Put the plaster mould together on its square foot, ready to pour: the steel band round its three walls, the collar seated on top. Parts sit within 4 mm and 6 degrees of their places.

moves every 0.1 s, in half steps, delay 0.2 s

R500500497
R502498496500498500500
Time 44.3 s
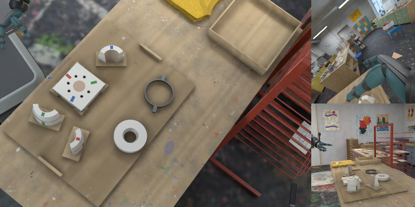C569 R420870437541517410410522463081t513490603i518589604m503590605e350847507

R509492492498492504500
R522482485495482510500
R540470479490470518500
R559456475482456528500e495502515
R577442477473442542500e496502523
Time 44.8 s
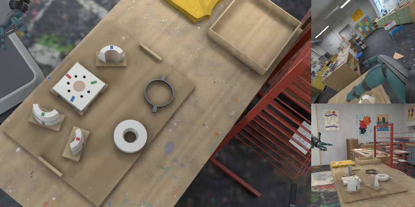C569 R421869437542517411410520461081t513490603i518589604m503590605e350847507

R591430483464432558500e495504530
R603426496454424576500e496504534
R609434511443422594500e499506537
R608450528433420610500e502508540
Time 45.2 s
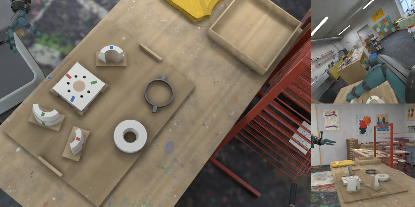C569 R433860433563518425424496435081t513490603i518589604m503590605e349847510

R601476543422422625500e509508541
R587508552416426636500e513510543
R568544552412430643500e518510543
R544576544415434646500
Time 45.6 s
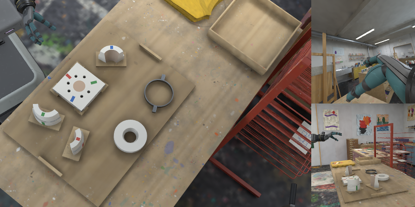C569 R451852437576537447475441423081t513490603i518589604m503590605e350848515

R517600533419438645500
R491614520428444639500
R469616507439450631500e532510525
R452608498451456617500e533510524
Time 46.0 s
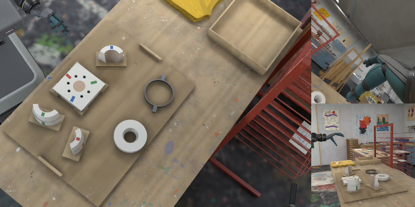C569 R459860445558562448546422458081t513490603i518589604m503590605e353849522

R446592493464464599500e532510519
R449572493475470578500e526508514
R459550492484480556500e518506508
R473530495492488535500e513504505
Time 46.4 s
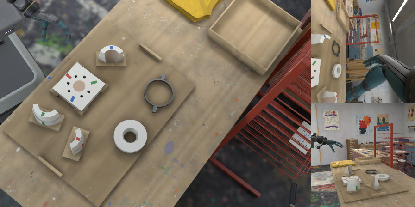C569 R452880446521572434597474503081t513490603i518589604m503590605e358851525

Re507502502
R494504497500498506500
hold
hold
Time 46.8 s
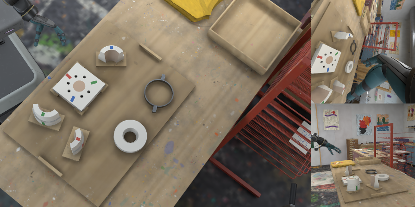C569 R447886445509571430599500513081t513490603i518589604m503590605e360852526

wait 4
R499500496
hold
hold
hold
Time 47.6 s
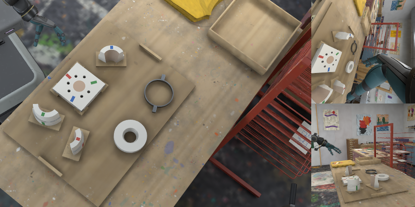C569 R447886445509571430599500513081t513490603i518589604m503590605e360852526

hold
B507499500
B519497500
B534495500
B546493499
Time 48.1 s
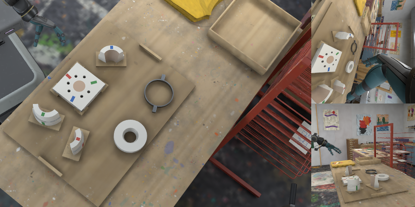C569 R447886445510571430599500513081t513490603i518589604m503590605e360852525

B556492499
B561491500
B561491500
B557491499
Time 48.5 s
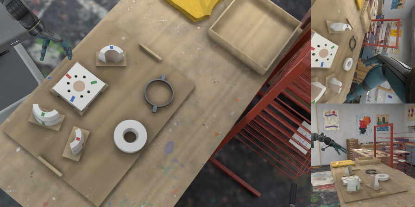C569 R455886428509571430599500513081t513490603i518589604m503590605e369851509

B550492499
B540494500
B526496500
B511499500
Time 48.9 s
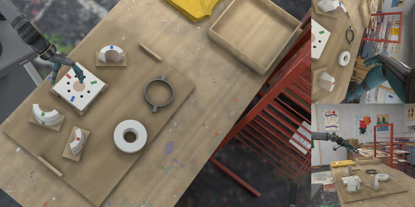C569 R466887406509571430599500513081t513490603i518589604m503590605e380852488

hold
hold
hold
hold
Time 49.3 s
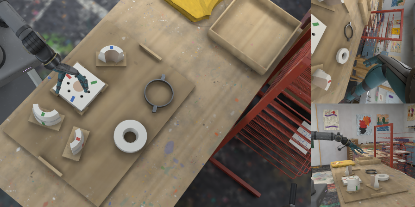C569 R469887400509571430599500513081t513490603i518589604m503590605e383851482

hold
hold
R500506492500504500500t500502501i500498501m500497500
R502514482503510500500t500508501i500492501m500492500
R504528466503518500500t500511501i500489501m500488500
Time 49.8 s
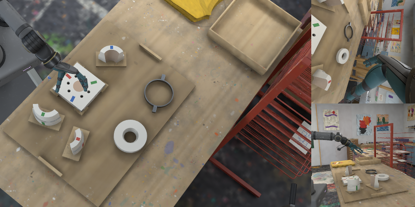C569 R469887400509571430599500513081t513490603i518589604m503590605e383852482

R506540451506526500500t500512500i500488500m500488500
R509554437506534500500t500512500i500489500m500488500
R511562427507540499500t500512500i500489500m500488500
R511568421507544499500t500504500i500498500m500499500
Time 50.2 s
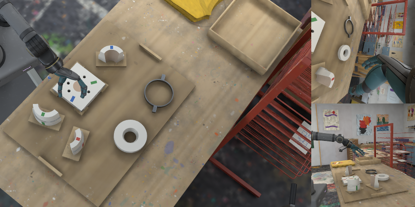C569 R470890396503572430600500505066t513500605i518578605m503579605e387852481

R511572418507546499500t501515499i500491499m500496499
R511574418509546497500t500504500i500497500m500496500e614552484
R510576417507546496500t500504500i500495500m500495500
R510580417507546496500i500499500m500498500
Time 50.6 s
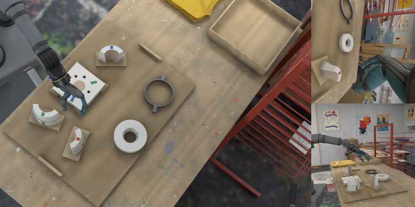C569 R471902383485575435598500478043t513513604i518568605m504570605e400855478

R508580418506544497500t500512498i500491499m500497499
R506576425506540497500t500499500i500499500m500498500
R505568438506532497500i500501500
R503554456503524497500
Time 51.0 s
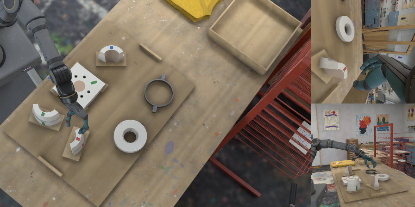C569 R473915371471577444589500454032t513519604i518562605m504566605e419866474

R501540472503514497500
R499524484501508499500
hold
R499502496
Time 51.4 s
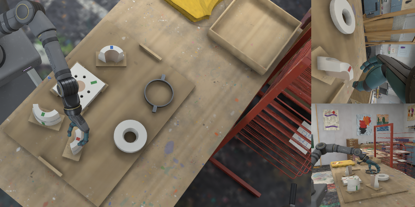C569 R473924364465579450582500443038t513514604i518565605m504565605e428875469

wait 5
R497498500
hold
hold
R499498499
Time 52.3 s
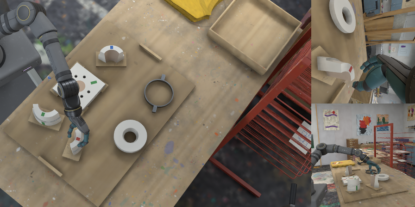C569 R473924364464579450582500442038t513514604i518565605m504565605e429876468

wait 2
R500506497
R500516497499500499500
R500528494
R500538494
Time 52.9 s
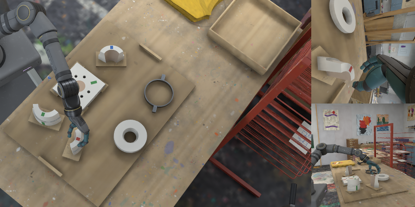C569 R473925364464579450582500442038t513514604i518565605m504565605e429876468

R500542497
R499542499
R499534499
R499524499
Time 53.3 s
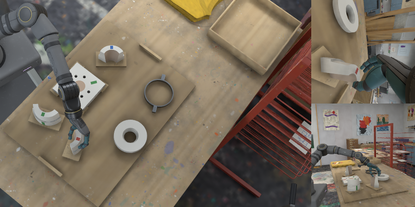C569 R473929363465579450582499442038t513514604i518565605m504565605e430878468

hold
hold
hold
hold
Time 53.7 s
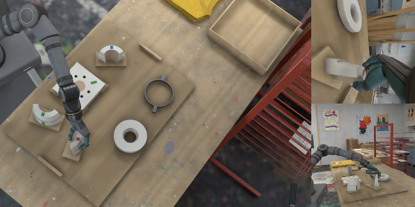C569 R473934363465579450582499442038t513514604i518565605m504565605e431879467

Rt500503500i500498500m500497500
Rt500508500i500492500m500492500
Rt500512500i500488500m500488500
Rt500509500i500491500m500492500
Rt500508498i500495499m500498499
Rt502519493i499489496m500495497
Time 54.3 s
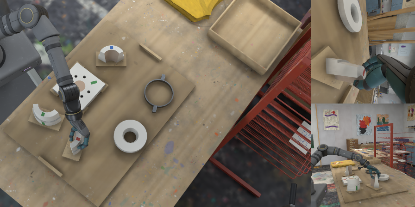C569 R473934363465579450582499442026t513520604i518559605m504558605e431879467

Rt503530487i499481493m500491496
Rt504530486i499480492m500489496
Ri500479491m500489496
R499494499t504530486i500478491m501489496
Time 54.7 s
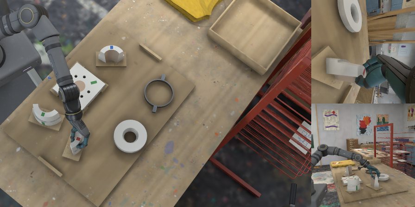C569 R473934363465579450582499442017t513526603i517555605m503555604e431879467

R499488499
R499476499i496479491
R499462499501500501500
R496452498t501529487i494482493m500491497
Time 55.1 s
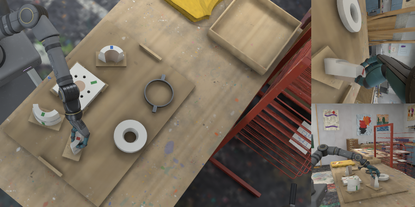C569 R473934363465579450581499442016t514525604i523554605m504554604e431879467

R497448500t502528488
R497456500t502527488i497482493m500492497
R499464499t502526489i497483493
Rt502525490
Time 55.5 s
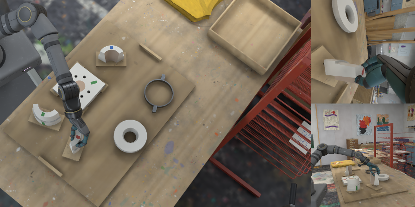C569 R473929363464579450582500442016t514525604i520554605m504554605e430877468

Ri498483494
Rt502524490
hold
hold
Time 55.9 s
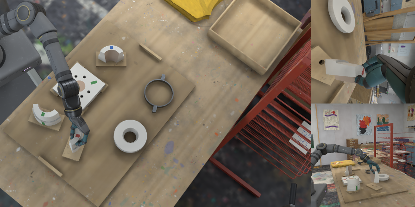C569 R473923363464579450582500442016t514525604i518554605m504554605e429876468

hold
hold
hold
hold
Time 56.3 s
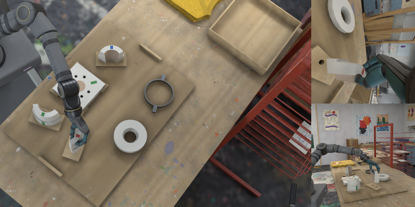C569 R473923363464579450582500442016t514525604i517555605m504553605e429876468

R499484501
R498470504501496499500
R497458514501486499500
R494454525501472499500
R490460537501462499500t500524490m500493497
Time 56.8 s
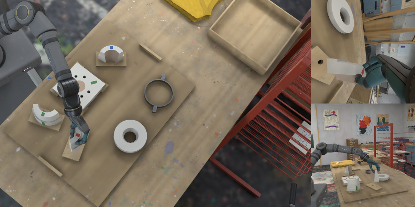C569 R473921363465579450582500443016t514525604i517555605m504553605e429875468

R490468545503454500500
R490478548503452500500
R491484549503450500500
R493486548503450500500
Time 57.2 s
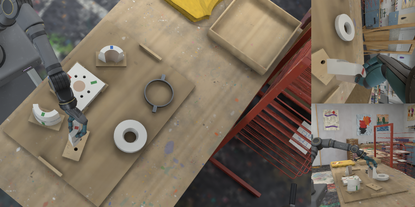C569 R473915368474579445591500458016t514525604i517555605m503553604e419864468

R492488546503448500500
R492488546501448501500
R490490548501448501500
R491490549501450501500
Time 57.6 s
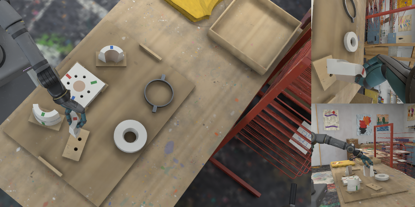C569 R472913377493580441599501489016t513526604i517555605m503554605e402852463

R491492549503450500500
R492492546503450500500
R492490546503450500500
R492492546503448500500
